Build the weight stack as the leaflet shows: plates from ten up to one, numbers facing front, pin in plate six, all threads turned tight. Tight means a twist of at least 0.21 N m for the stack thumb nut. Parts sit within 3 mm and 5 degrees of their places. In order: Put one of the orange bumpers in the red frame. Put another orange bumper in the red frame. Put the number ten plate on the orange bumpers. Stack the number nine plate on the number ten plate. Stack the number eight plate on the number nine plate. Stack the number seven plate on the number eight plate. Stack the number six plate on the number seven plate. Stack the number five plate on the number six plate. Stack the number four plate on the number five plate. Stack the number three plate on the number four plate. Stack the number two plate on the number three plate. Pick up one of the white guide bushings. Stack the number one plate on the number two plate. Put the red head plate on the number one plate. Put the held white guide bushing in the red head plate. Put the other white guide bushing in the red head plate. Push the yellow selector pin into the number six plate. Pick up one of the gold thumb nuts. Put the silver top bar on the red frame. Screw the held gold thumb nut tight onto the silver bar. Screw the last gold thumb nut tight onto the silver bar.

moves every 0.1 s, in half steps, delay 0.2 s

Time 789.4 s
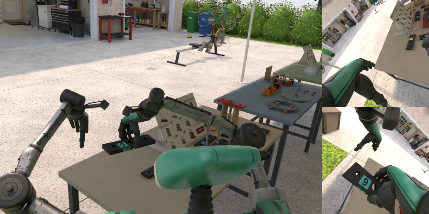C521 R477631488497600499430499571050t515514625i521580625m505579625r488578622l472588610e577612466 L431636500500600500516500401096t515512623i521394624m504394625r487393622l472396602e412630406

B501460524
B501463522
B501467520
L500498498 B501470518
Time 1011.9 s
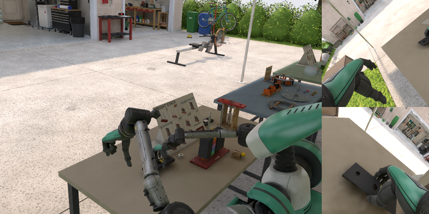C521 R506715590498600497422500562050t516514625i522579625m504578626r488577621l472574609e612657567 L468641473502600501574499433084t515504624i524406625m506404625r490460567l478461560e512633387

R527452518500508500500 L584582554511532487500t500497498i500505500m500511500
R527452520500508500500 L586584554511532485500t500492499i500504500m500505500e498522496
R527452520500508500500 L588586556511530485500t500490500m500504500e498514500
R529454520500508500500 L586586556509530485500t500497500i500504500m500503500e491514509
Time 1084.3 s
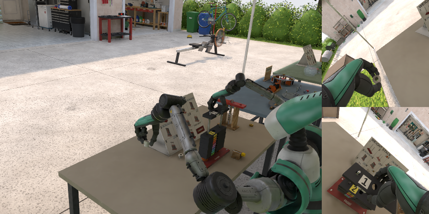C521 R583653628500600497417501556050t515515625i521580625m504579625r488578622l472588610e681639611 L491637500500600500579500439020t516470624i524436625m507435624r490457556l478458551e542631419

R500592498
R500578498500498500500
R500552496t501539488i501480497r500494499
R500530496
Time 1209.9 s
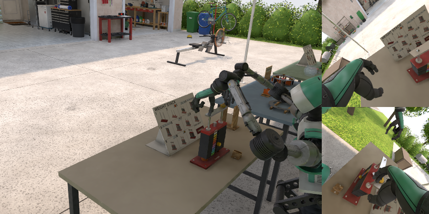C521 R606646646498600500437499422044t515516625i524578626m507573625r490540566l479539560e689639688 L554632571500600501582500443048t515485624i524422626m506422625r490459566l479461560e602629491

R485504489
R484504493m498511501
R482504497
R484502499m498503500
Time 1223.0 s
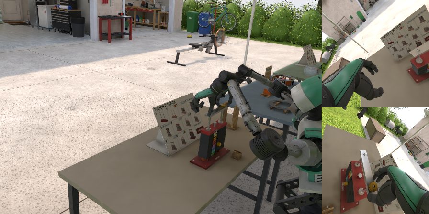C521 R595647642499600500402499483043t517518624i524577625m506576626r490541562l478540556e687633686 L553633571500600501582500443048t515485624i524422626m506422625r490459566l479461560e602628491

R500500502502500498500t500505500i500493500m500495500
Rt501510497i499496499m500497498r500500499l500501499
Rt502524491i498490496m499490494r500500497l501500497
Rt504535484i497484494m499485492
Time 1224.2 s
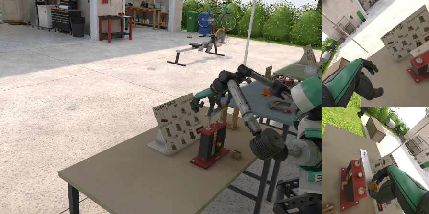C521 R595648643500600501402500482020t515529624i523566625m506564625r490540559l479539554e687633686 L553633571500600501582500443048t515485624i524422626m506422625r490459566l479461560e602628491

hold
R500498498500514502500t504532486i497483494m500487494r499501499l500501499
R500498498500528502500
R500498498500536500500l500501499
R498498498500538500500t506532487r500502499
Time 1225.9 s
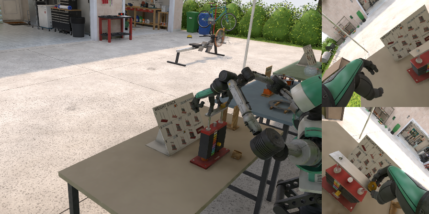C521 R595648643499600500414499551018t511530623i524565625m505562624r490543556l478542551e681626681 L554632571500600500582500442048t515485624i524422626m506422625r490459566l479461560e602628491

R498498498500512500500
R498498496500514500500t516530488
R496498494500514500500
R495498492500512500500i498483494m500496498
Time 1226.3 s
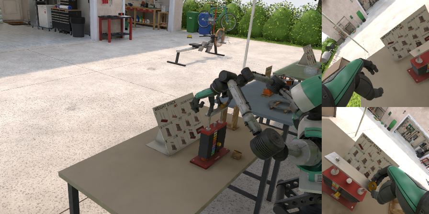C521 R595648643499600501418499557018t510530623i523566625m506561624r490543556l478542551e680625680 L554633571500600500582500443048t515485624i524422626m506422625r490459566l479461560e602628491

R493498491500512500500t514528488m500497499e495488492
R493500491500514500500t514527489m500498499
R493498491500522500500
R493498491500528500500
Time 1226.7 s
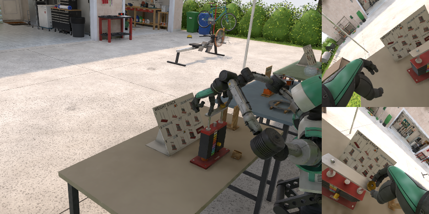C521 R596648643499600501424499565016t512531623i523566625m506558623r490543556l478542551e679624679 L554632571500600500582500442048t515485624i524422626m506422625r490459566l479461560e603628491

R493498491500526500500t516526489i498484494
R493498491500518500500e491484485
R493498491500514500500t519526489m500498500e493482485
R493498491500512500500e493484485
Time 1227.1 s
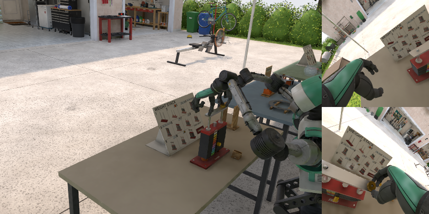C521 R596648643499600501436499577015t509532623i523565625m506559623r490543556l478542551e676622676 L554632571500600500582500443048t515485624i524422626m506422625r490459566l479461560e603628491

R491498491500512500500t520527488i498483494m500497499e493484485
R489498491498514500500e491486485
R487498491498522500500t518525489i499485495m500496497e490476477
R487498491500528500500t507523491i499487496e488470471
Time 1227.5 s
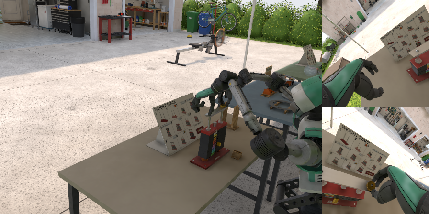C521 R597648644500600502443498582013t511533623i522565625m505557623r490543556l478542551e676619674 L554632571500600500582500442048t515485624i524422626m506422625r490459566l479461560e602629491

R487498491500520500500e490476475
Rt508522492m500499500e493490487
Rt512519493
Rt511522492i499485496m500496499
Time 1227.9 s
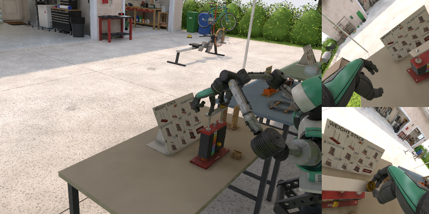C521 R596648643500600502457499590009t506536621i523564625m505555620r490543556l478542551e675614670 L554632571500600500582500443048t515485624i524422626m506422625r490459566l479461560e602629491

R489498491t511520493i499486496m500496499
Rt511512497i499492498m501502501r500499502l500499501
Rt509493502i499503500m501513503r500498505l501499503e502490494
R489500491t506481503i500510500m501520503r500496507l501498507
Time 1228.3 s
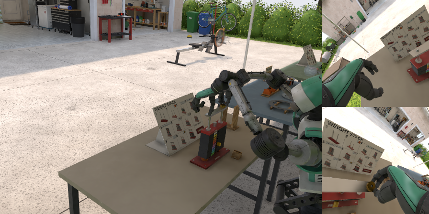C521 R596647643500600501458499591005t505539620i524564625m505554621r490543556l478542551e674614670 L554632571500600500582500443048t515485624i524422626m506422625r490459566l479461560e602628491

Rt507479504i500511500m500519503r500498507l501498506
Rt510479503i500509500r500499505
R498504500500500500500t508489501i500503500m500503500r500501503l500499502
Rt504498500r500500502l500500502
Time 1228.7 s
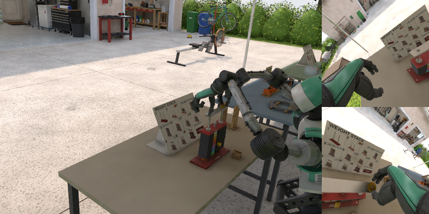C521 R595647642500600501457499590032t510525623i524572625m506572625r490540563l479540557e674612669 L554632571500600501582500443048t515485624i524422626m506422625r490459566l479461560e602628491

Rt500502500
hold
Rt499502500
Rt499499500i500502500m500502500
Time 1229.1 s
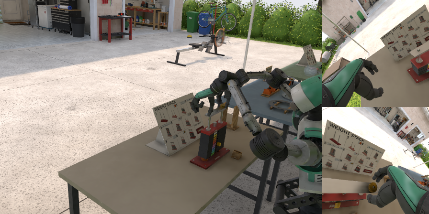C521 R595647642500600501457499590044t516516624i524575625m506575625r490540566l478539559e674613669 L553632571500600501582500443048t515485624i524422626m506422625r490459566l479461560e602628491

hold
hold
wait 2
R500488500
R502478500e507482490
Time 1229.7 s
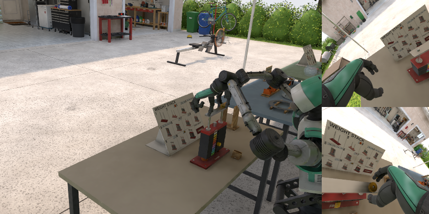C521 R595647642500600501457499590046t515516624i524577625m506577625r490540566l478539560e674613669 L553633571500600501582500443048t515485624i524422626m506422625r490459566l479461560e602628491

R502476500e511476489
R502484500e509482491
R500498498e504492496
R500510500
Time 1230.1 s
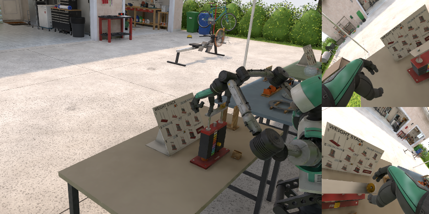C521 R595644642500600501457499590046t515516624i524577625m506577625r490540566l478539560e676609667 L553632571500600501582500443048t515485624i524422626m506422625r490459566l479461560e602628491

R500520500
R502522500
R500514500
R500504500
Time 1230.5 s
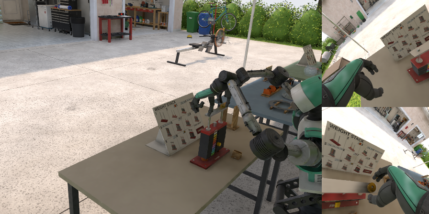C521 R595646642500600501457499590046t515516624i524577625m506577625r490540566l478539560e676609667 L553633571500600501582500443048t515485624i524422626m506422625r490459566l479461560e602628491

hold
hold
R500500500500490500500
R500500500500478500500
R502500500500460500500
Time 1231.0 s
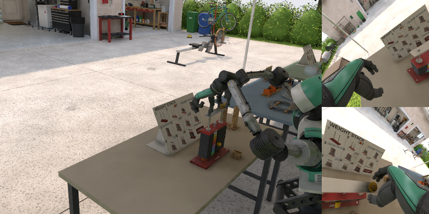C521 R595647642500600501457499590046t515516624i524577625m506577625r490540566l478539560e676610668 L553633571500600501582500443048t515485624i524422626m506422625r490459566l479461560e602628491

R502498502498444500500
R502498502498430500500e543524543
R502500500500422500500
R502498498500418502500
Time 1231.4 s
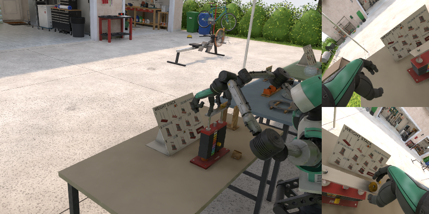C521 R595647642500600501431499573046t515516624i524577625m506577625r490540566l478539560e682614675 L553633571500600501582500443048t515485624i524422626m506422625r490459566l479461560e602628491

R500500500500418502500
R500500502500418500500e530538530
R500500502500418500500
R500498500498420500500
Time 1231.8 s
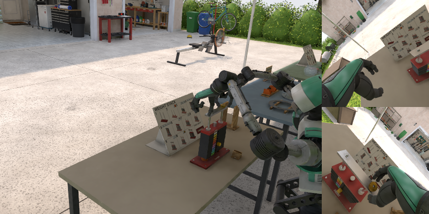C521 R595647642499600501403499524046t515516624i524577625m506577625r490540566l478539560e689622683 L553633571500600501582500443048t515485624i524422626m506422625r490459566l479461560e602628491

R500498500498420500500
R502500500500418500500
R500500502500418502500e480524501
R500500502500418500500
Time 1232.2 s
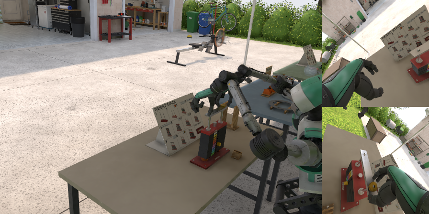C521 R595647642500600500403500475046t515516624i524577625m506577625r490540566l478539560e690627685 L553632571500600501582500443048t515485624i524422626m506422625r490459566l479461560e602629491

R500500500500420500500
R500500498500424500500
R500500500500432500500
R500500500500448500500e463500479
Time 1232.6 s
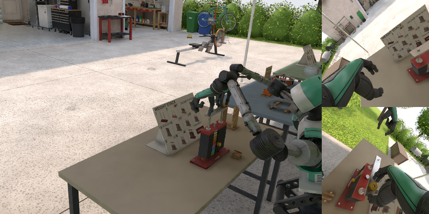C521 R595647642499600500432499426046t515516624i524577625m506577625r490540566l478539560e683632684 L553633571500600501582500443048t515485624i524422626m506422625r490459566l479461560e602629491

R500500500500466500500
R502498500502484500500
hold
hold
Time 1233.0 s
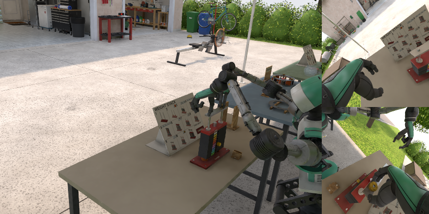C521 R595647642499600499466499406046t515516624i524577625m506577625r490540566l478539560e675633680 L553632571500600501582500443048t515485624i524422626m506422625r490459566l479461560e602628491

hold
Rt500503500i500497500m500498500
Rt500509500i500492500m500492500
Rt500512500i500488500m500489500
R500500500t500511500i500488500m500489500
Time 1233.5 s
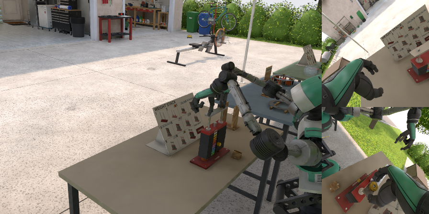C521 R595647642499600500467500406044t515517624i524576625m506576625r490540566l478539560e675633680 L553633571500600501582500443048t515485624i524422626m506422625r490459566l479461560e602628491

Rt500510500m500490500
Rt501507498i499496499m500497499r500500499l501500499
Rt502521492i498491496m499492495r500500497l501500497
Rt504534484i497484493m499486492
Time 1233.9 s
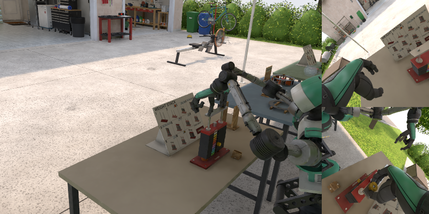C521 R595647642499600500466500406024t515527625i524566626m506566626r490540566l478539560e675633680 L553633571500600501582500443048t515485624i524422626m506422625r490459566l479461560e602628491

Rm499485493r500500497
Rt503533486i498481494m500483493r500500497l501500497
hold
Rr500500497
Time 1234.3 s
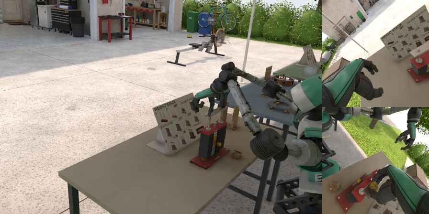C521 R595647642500600500466500406021t516530623i524566625m506567624r490540563l479539557e675633680 L554633571500600501582500443048t515485624i524422626m506422625r490459566l479461560e602628491

Rt502526490i497486496m499486495r500500497l500500498
R500498500500502502500t502528489m499485495l500500498
R498498500500514502500t503532486i496484494m499483493r500501497l500500498
R498498500500530500500t503533485i496483493l500501498
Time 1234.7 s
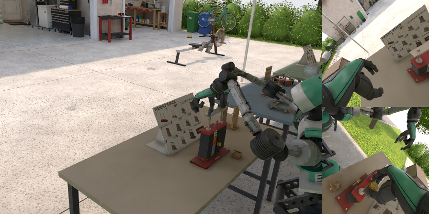C521 R595647642499600500466500406021t516529624i525564625m506566625r490540559l479539554e675633680 L554632571500600501582500443048t515485624i524422626m506422625r490459566l479461560e602628491

R498498500500538500500
R498498502500540500500i496483494r500501499
R498498502498540500500
R498498502498542500500t507533485r499502499l500501499
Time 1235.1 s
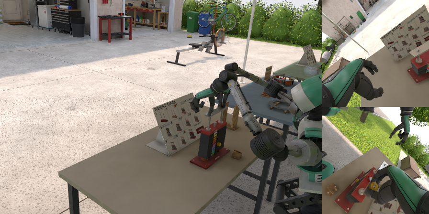C521 R595647642499600500449499414021t513529623i524564625m506566625r490540557l479540552e679633682 L554632571500600501582500443048t515485624i524422626m506422625r490459566l479461560e602628491

R496498502500542502500e529490510
R496498502500540502500
R496498502500540500500t512533486r500501500l500501500
R496498502500540500500
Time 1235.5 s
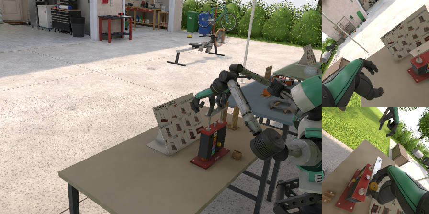C521 R595647642499600499428499431020t509530623i524564625m506566625r490542556l478541551e684632684 L554632571500600501582500443048t515485624i524422626m506422625r490459566l479461560e602628491

R498498504500532500500
R500498502500522500500t515532486
R502498498500516500500t515531487m499488495
R502498498502514500500t515530488i497483494m499489496e506488498
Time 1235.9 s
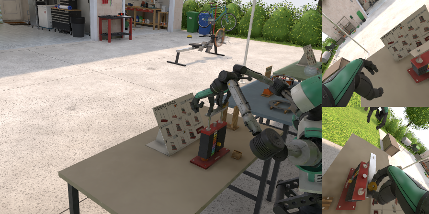C521 R595647643499600499414498449019t509530623i524565625m506563624r490543556l478542551e688630685 L553633571500600501582500443048t515485624i524422626m506422625r490459566l479461560e602628491

R502498498500514500500
R502498498500516500500t516529488m500491496
R502500496500526500500t516528489
R502498496500532500500t517527489i497484494
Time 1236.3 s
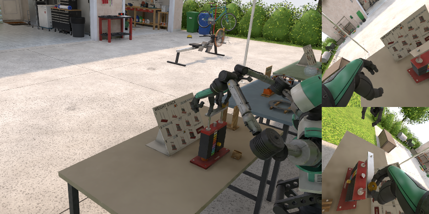C521 R595647643498600499409498458018t509530623i524565625m505562624r490543556l478542551e689629685 L553633571500600501582500443048t515485624i524422626m506422625r490459566l479461560e602628491

R505498492500528500500i498483494m500495498
R505498490500520498500
R505498488500516498500t515526489i498481493m500498499
R503498488500514500500
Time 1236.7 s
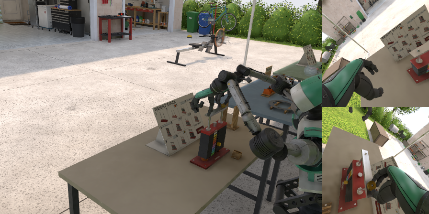C521 R594648644498600500403498475015t511532623i523566625m505558622r490543556l478542551e691627685 L553633572500600500582500442048t515485624i524422626m506422625r490459566l479461560e602628491

R503498488500514500500
R503498488500514500500t517526489i497481493
R503498488500524498500e501480492
R503498488500534498500
